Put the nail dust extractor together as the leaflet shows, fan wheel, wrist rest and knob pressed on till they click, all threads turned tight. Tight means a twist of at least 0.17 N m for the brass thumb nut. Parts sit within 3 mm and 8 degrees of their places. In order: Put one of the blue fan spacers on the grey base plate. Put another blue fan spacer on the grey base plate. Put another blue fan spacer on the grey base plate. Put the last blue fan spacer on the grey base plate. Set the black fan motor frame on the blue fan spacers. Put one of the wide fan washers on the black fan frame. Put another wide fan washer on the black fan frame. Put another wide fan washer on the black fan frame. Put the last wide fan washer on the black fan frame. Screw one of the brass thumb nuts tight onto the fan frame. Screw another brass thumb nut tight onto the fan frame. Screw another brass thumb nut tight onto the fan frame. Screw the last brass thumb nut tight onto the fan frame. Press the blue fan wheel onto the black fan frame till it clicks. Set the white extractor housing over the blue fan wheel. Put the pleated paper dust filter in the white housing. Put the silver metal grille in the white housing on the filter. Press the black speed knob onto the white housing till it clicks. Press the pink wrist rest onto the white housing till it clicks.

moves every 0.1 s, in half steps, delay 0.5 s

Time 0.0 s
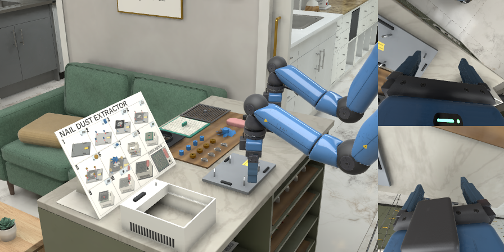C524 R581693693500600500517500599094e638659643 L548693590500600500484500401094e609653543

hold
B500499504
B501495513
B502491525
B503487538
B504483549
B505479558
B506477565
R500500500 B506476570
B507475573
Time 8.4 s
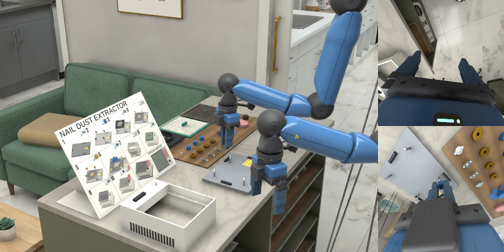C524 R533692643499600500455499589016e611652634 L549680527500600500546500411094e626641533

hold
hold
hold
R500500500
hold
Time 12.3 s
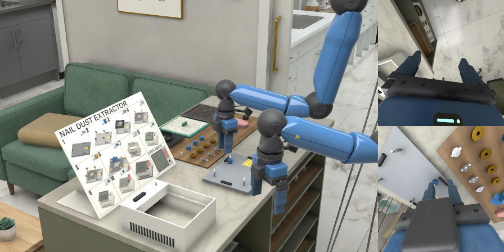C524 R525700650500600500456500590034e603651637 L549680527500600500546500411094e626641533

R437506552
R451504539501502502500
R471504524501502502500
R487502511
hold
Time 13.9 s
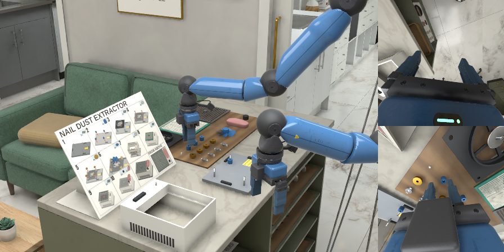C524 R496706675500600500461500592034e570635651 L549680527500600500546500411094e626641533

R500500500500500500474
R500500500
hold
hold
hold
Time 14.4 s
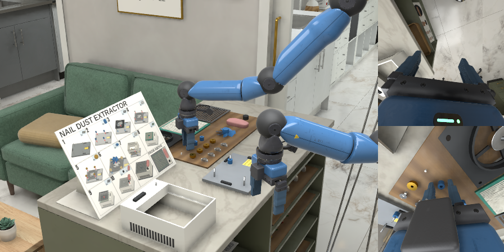C524 R495710676500600500461500592034e569634651 L549680527500600500546500411094e626641533

hold
hold
hold
R500484500
R501468496
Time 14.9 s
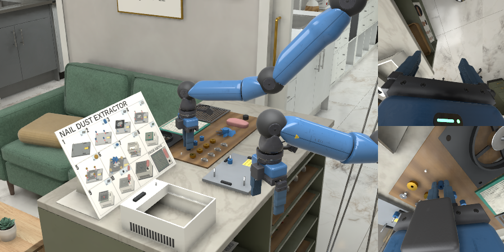C524 R495710676500600500461500592017e569634651 L549680527500600500546500411094e626641533

R511462474
R521464450500498500500
R532472426
R536478410500496500500
R539482403
R539482403499496498500
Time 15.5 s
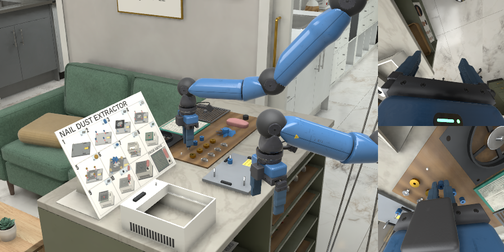C524 R496705674500600500461500592016e572636649 L549680527500600500546500411094e626641533

R539482403
R539482403498498500500
R539484403500496500500
R539484405
R533486420498498500500
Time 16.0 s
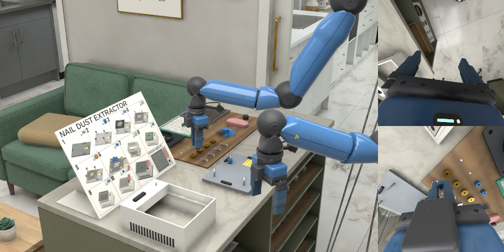C524 R506698650500600500458500591016e585645638 L549680527500600500546500411094e626641533

R524488438498498500500
R513494464
R506498485
R503500495
hold
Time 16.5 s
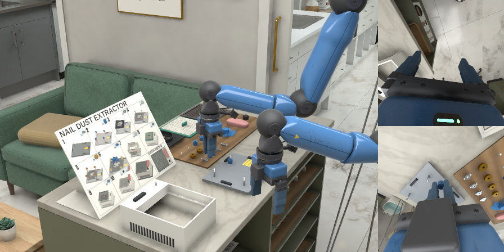C524 R516693624500600500456499590016e595649631 L549680527500600500546500411094e626641533

hold
hold
hold
hold
hold
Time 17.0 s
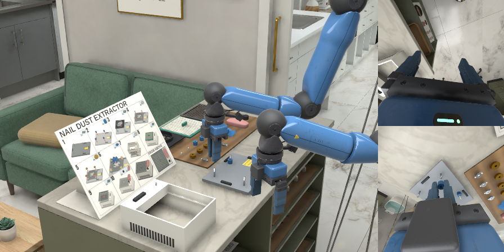C524 R518693619500600500455500589016e596649630 L549680527500600500546500411094e626641533

R500518500
R500534500
R500536500
R500530500
R502526500
R502524500
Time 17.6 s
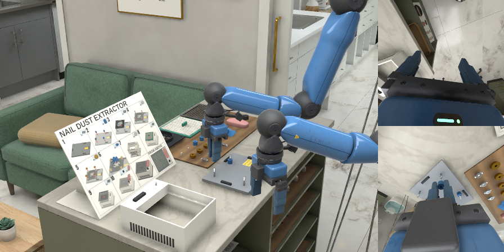C524 R518694619500600500455500589016e596649630 L549680527500600500546500411094e626641533

R500524500
R500524500
R500522500
R500520500
R500512500
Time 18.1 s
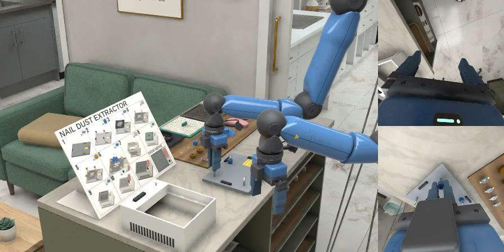C524 R518703619500600500455500589016e597650630 L549680527500600500546500411094e626641533

hold
hold
R500500500500498498514
hold
R500500500500500500500
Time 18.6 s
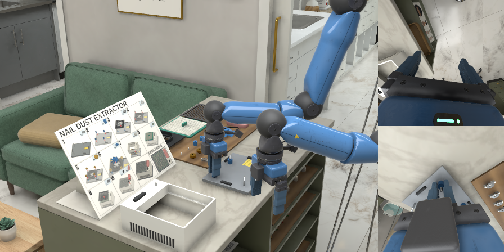C524 R518709619500600500455500589016e597650630 L549680527500600500546500411094e626641533

hold
R502500500
hold
hold
hold
R500488500
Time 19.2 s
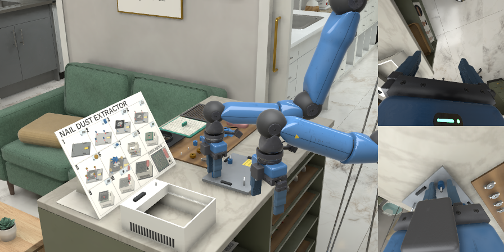C524 R518709619500600500455500589030e597650630 L549680527500600500546500411094e626641533

R500478500
R500470500
R499466504500500500504
R494468523
R490476547500502500500
R484490572500504500500
R479502590
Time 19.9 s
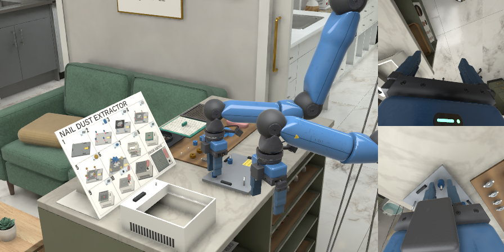C524 R518706619500600500455500589030e597650630 L549680527500600500546500411094e626641533

R478508595500502500500
R478508595500504500500
R480506594
R478506593502502500500
R478506593502502500500
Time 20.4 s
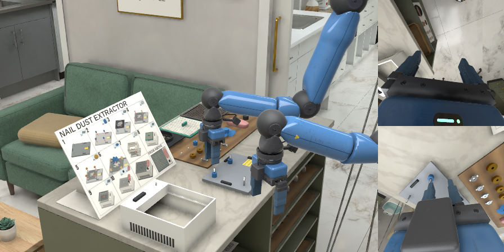C524 R515700632500600500456500590034e594649633 L549680527500600500546500411094e626641533

R478506593502504500500
R480506594
R480506592500502500500
R483506576500502500500
R488504553502502500500
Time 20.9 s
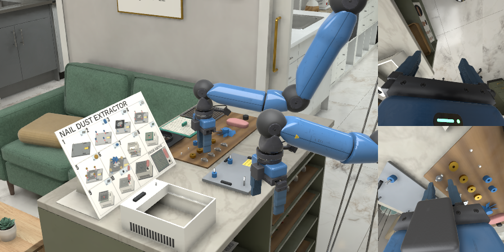C524 R509702658500600500458501591034e586645642 L549680527500600500546500411094e626641533

R494500530
R497498514
hold
hold
hold
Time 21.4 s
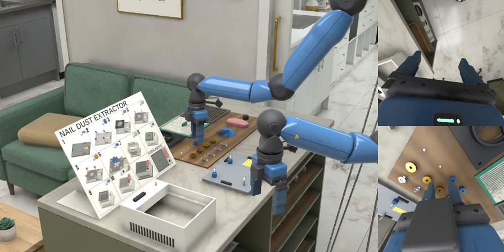C524 R504704682501600499460501592034e577639652 L549680527500600500546500411094e626641533

hold
hold
R496512507
R495524513
R496526509
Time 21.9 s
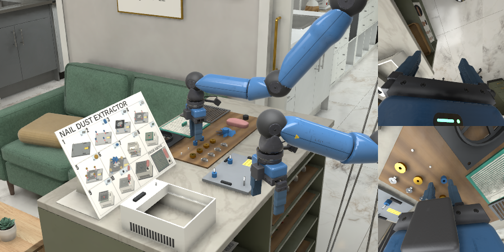C524 R503704685500600500461500592034e576638653 L549680527500600500546500411094e626641533

R500524502
R500514500
hold
hold
R500498500500500500474
hold
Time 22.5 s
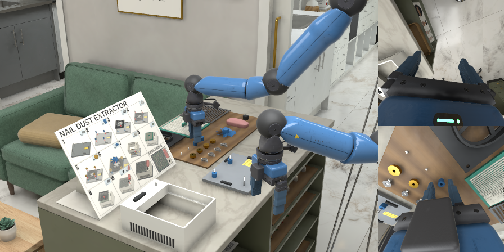C524 R502709687501600500461500592034e574636655 L549680527500600500546500411094e626641533

hold
hold
hold
hold
hold
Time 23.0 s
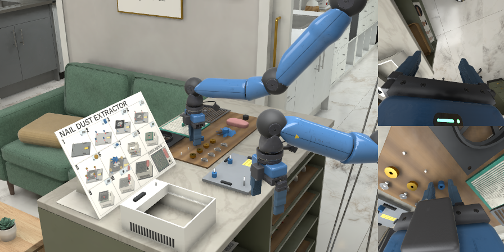C524 R502710687500600500461500592034e573636655 L549680527500600500546500411094e626641533

hold
R500484500
R503470497
R519464482
R537466462
R554474444500498500500
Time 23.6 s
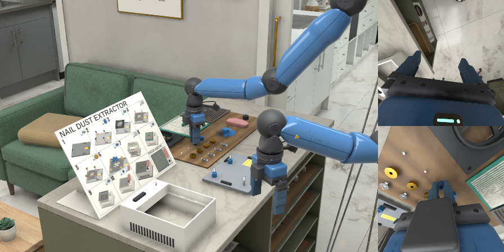C524 R502710687500600500461500592016e573636655 L549680527500600500546500411094e626641533

R567482433
R573486426498498500500
R571488425498496500500
R570488427
R570488427499498498500
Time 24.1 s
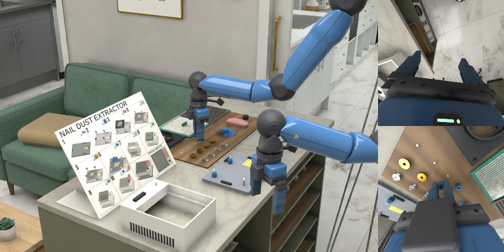C524 R509702679500600501460499592016e583643649 L549680527500600500546500411094e626641533

R570488427499498498500
R570488427
R570488427500496500500
R570488427
R570488427498498500500
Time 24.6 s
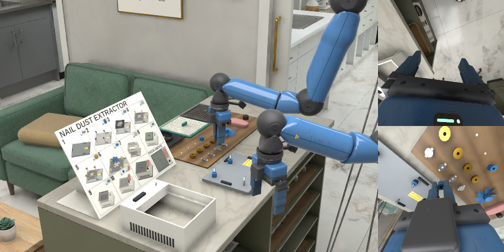C524 R529698659500600500458500591016e605651638 L549680527500600500546500411094e626641533

R568488429498498500500
R559490441
R542492457499498498500
R525496475
R511500488
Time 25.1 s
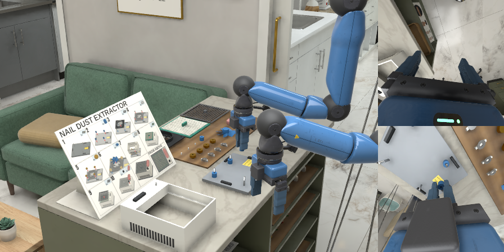C524 R548694638500600501456499590016e626653633 L549680527500600500546500411094e626641533

R503500495
hold
hold
hold
hold
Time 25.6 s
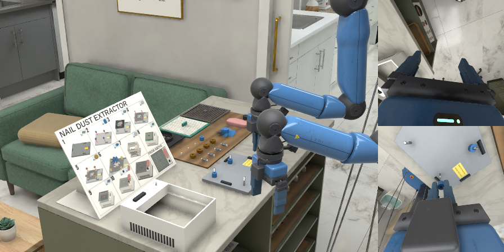C524 R558693628501600500455500589016e635652634 L549680527500600500546500411094e626641533

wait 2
R500518500
R500536500
R502538499
R502530499
R500526500500500502500
R500524500
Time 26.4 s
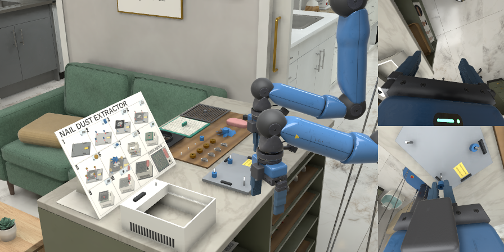C524 R558693628500600500455500589016e636652634 L549680527500600500546500411094e626641533

R500524500
R500524500
R500522500
R502520500
R502512500
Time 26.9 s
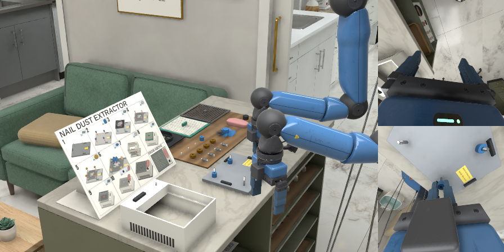C524 R558702628500600500455500589016e638652634 L549680527500600500546500411094e626641533

hold
hold
R500500500500500500514
hold
hold
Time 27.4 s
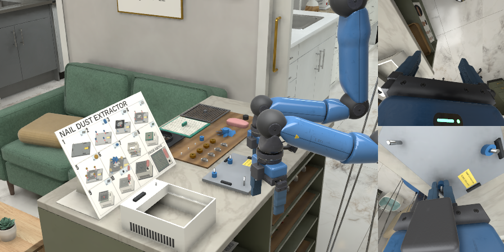C524 R558709628500600500455500589016e638652634 L549680527500600500546500411094e626641533

hold
hold
hold
R500488500
R500476500
R500470500
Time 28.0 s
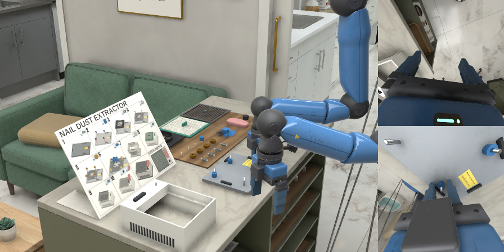C524 R558709628500600500455500589030e638652634 L549680527500600500546500411094e626641533

R497466503500500500504
R484468523
R468476545500502500500
R454490565 L500500500
R445502577500502498500
R440506582
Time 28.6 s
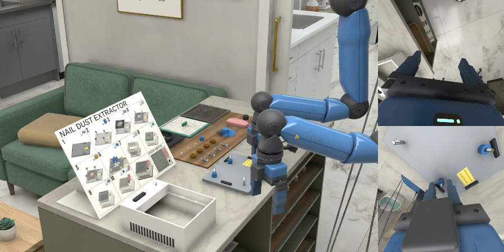C524 R558702628500600500455500589030e637652634 L549680527500600500546500411094e626641533

R439506584502502500500
R441506584502504500500
R441506584
R442506582502502500500
R440506582
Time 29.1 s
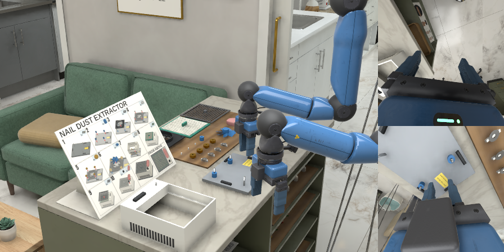C524 R545700646501600499456501590034e623653633 L549680527500600500546500411094e626641533

R439506584502502500500
R439506584502504500500
R440506582
R443506578500502502500
R452504566
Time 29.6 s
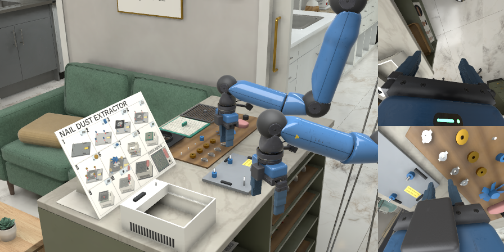C524 R528702669501600500458501591034e602651641 L549680527500600500546500411094e626641533

R464502551502502500500
R478500529
R488500514
hold
hold
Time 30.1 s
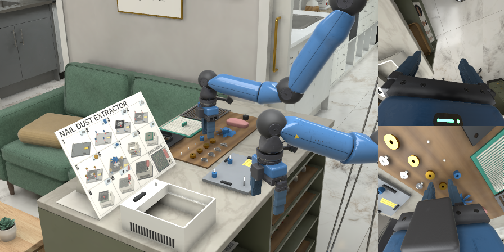C524 R513704691500600499460501592034e583642654 L549680527500600500546500411094e626641533

hold
hold
hold
R499512506
R495524511
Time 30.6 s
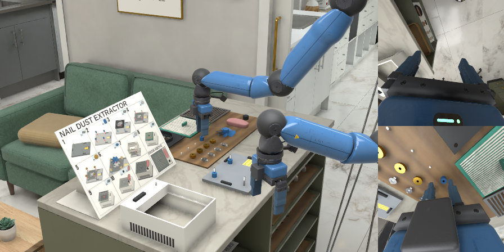C524 R510704695501600500461500592034e579639657 L549680527500600500546500411094e626641533

R498526510
R499522504
R500514500
hold
hold
R500498500500500500474
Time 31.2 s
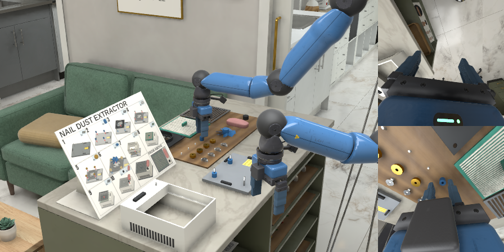C524 R509708697501600500461500592034e578637658 L549680527500600500546500411094e626641533

hold
hold
hold
hold
hold
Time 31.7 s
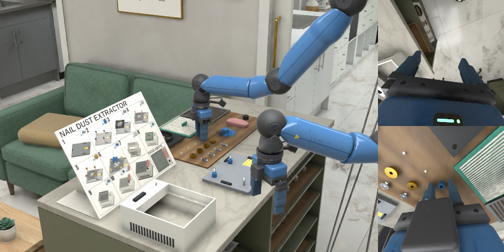C524 R509710697501600500461500592034e577637658 L549680527500600500546500411094e626641533

hold
hold
hold
hold
R502484500
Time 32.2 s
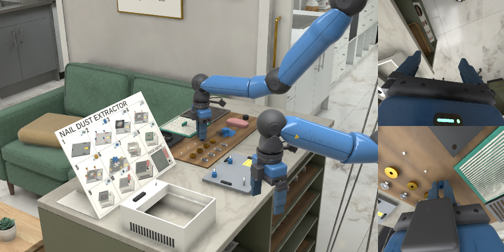C524 R509710697501600500461500592017e577637658 L549680527500600500546500411094e626641533

R503470495
R511464472
R520466445500498500500
R529474421
R533482405500498500500
R536486400
R538488400498498500500
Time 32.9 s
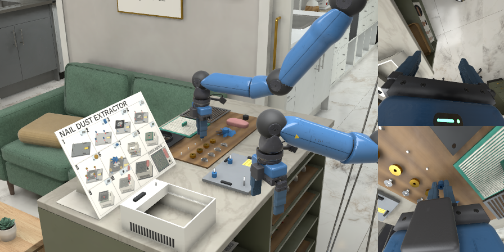C524 R510705695500600500461500592017e580639656 L549680527500600500546500411094e626641533

R538488400
R536488400498498500500
R537488398
R537488398499498498500
R537490398499496498500
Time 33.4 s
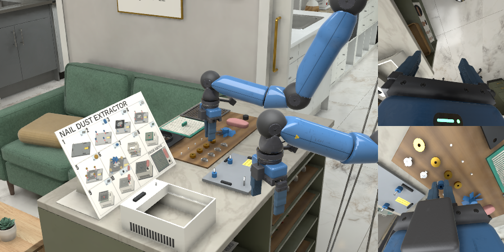C524 R519699669500600501459499591017e594648643 L549680527500600500546500411094e626641533

R536490400
R536490400
R537490398498498500500
R537492398
R536492402498498500500
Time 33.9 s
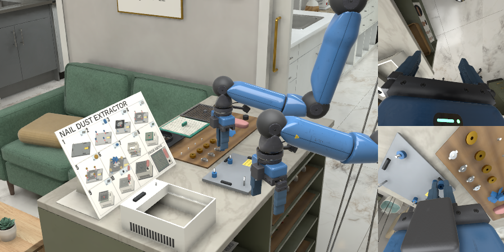C524 R529696641500600501457500590017e607652634 L549680527500600500546500411094e626641533

R532492415
R524494432498498500500
R513498458
R505498481
R502498492
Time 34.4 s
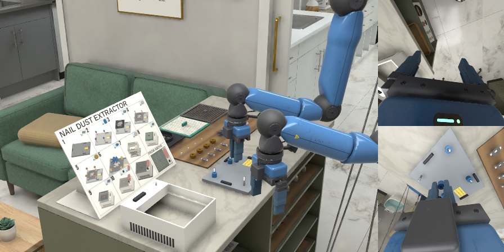C524 R539693614500600501456500590017e615653631 L549680527500600500546500411094e626641533

hold
hold
hold
hold
hold
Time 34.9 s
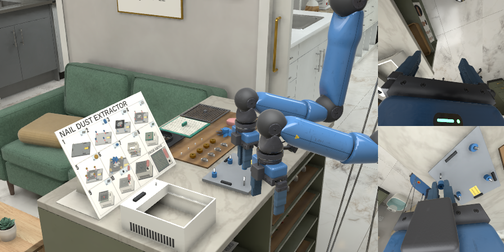C524 R542692603500600500455500589017e615653631 L549680527500600500546500411094e626641533

hold
R502518500
R502536500
R502538500
R500530500
R500526500
R502526500
R502524500
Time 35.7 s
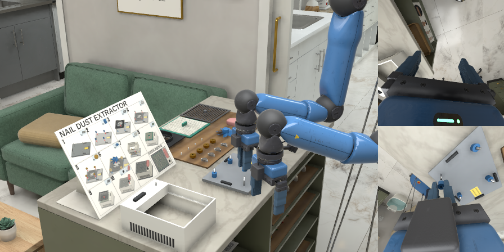C524 R543696603501600500455500589017e616653631 L549680527500600500546500411094e626641533

R500522500
R500522500
R500522500
R500512500
hold
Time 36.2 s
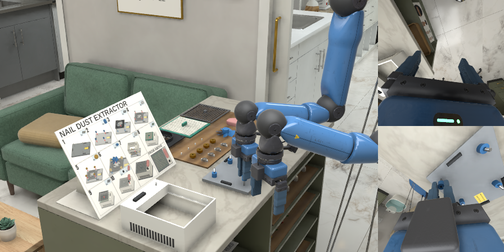C524 R543704603500600500455500589017e617653631 L549680527500600500546500411094e626641533

R500500500
hold
R500500500502500500514
hold
hold
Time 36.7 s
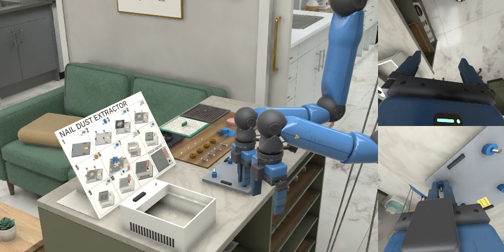C524 R543709603500600500455500589017e617653631 L549680527500600500546500411094e626641533

hold
hold
hold
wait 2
R500488500
R500478500
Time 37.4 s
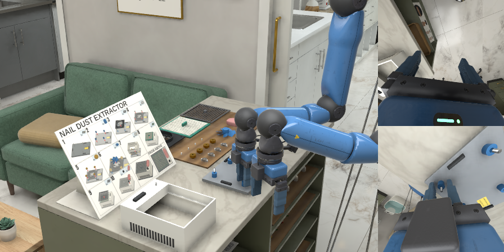C524 R543709603500600501455500589031e617653631 L549680527500600500546500411094e626641533

R500470500
R497464503500500500516
R484462521498508501500
R467464541497516503500
R449470561499518504500
R437478575499520504500
R434482580499522504500
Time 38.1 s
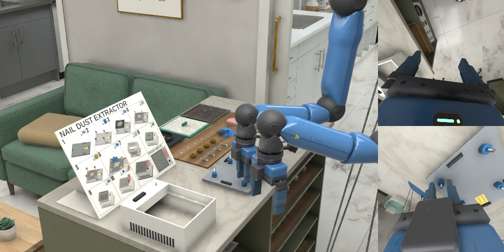C524 R542703603500600501455500589031e617653631 L549680527500600500546500411094e626641533

R432482580500522506500
R432482580500524506500
R434480580500524506500
R434480580500522506500
R434480580500522506500
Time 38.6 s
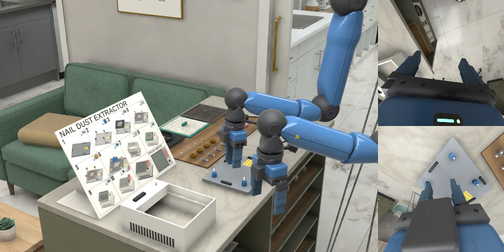C524 R530695619497600498470501595047e608652631 L549680527500600500546500411094e626641533

R434480580500522506500
R434482580501522504500
R434480580501522504500
R434480580502522507500
R434480580502524507500
